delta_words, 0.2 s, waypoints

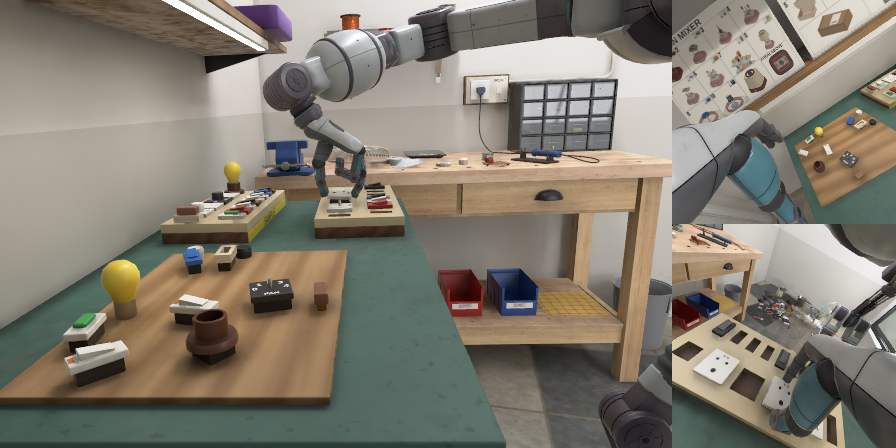R 3 186 1058, -7 99 11, 100 7 -2, 31, tips 22 22 153, 22 91 155, 9 55 79. L 4 -151 419, 0 100 0, 100 0 -7, 119, tips 22 14 152, 30 -130 154, 6 -130 154. Base. Camera 261, -1 24 97, 100 4 0

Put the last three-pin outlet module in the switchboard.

R right 2 down 3 near 2 tipaway 0 close 15t501512498i502486498m500500500 L right 0
